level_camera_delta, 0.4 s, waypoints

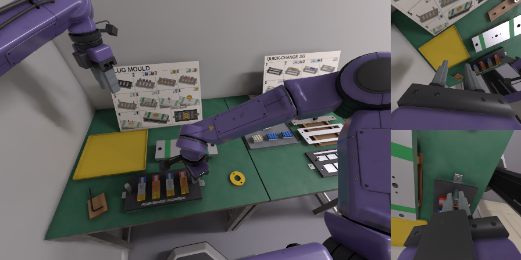R -5 521 247, 0 100 0, 52 0 -85, 15. L -269 275 432, 0 100 0, 86 0 -51, 38. Base. Camera 596, 0 74 67, 100 0 0

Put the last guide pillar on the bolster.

R500500500500500500485 L501500500 B500500500
